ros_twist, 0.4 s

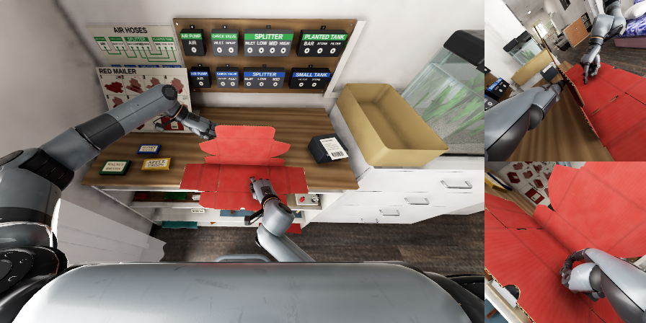R 401 -61 794, 26 6 -96, 95 15 26, 0, tips 36 77 95, 30 110 121, 6 40 65, -13 38 59. L 573 152 914, -3 -7 -100, 3 100 -7, 28, tips 58 -103 74, 33 -143 96, 6 -153 101, -22 -144 97. Base. Head 0 55. Camera 120 0 1423, 57 0 -82, 0 -100 0

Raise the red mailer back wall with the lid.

right_twist: {linear: {x: 0.000, y: 0.000, z: 0.000}, angular: {x: 0.00, y: 0.00, z: 0.00}}
right_gripper: {position: 0.000}
right_thumb: {thumb_x: 0.000, thumb_y: 0.000, thumb_z: 0.000}
right_index: {index_x: 0.000, index_y: 0.000, index_z: 0.000}
right_middle: {middle_x: 0.000, middle_y: 0.000, middle_z: 0.000}
right_ring: {ring_x: 0.000, ring_y: 0.000, ring_z: 0.000}
left_twist: {linear: {x: 0.089, y: 0.009, z: -0.046}, angular: {x: -0.06, y: 0.00, z: 0.35}}
left_gripper: {position: 0.027}
left_thumb: {thumb_x: 0.004, thumb_y: 0.001, thumb_z: 0.000}
left_index: {index_x: 0.000, index_y: 0.000, index_z: 0.000}
left_middle: {middle_x: 0.000, middle_y: 0.000, middle_z: 0.000}
left_ring: {ring_x: 0.000, ring_y: 0.000, ring_z: 0.000}
cmd_vel: {linear: {x: 0.000, y: 0.000}, angular: {z: 0.000}}
head: {pan: 0.00, tilt: 0.00}
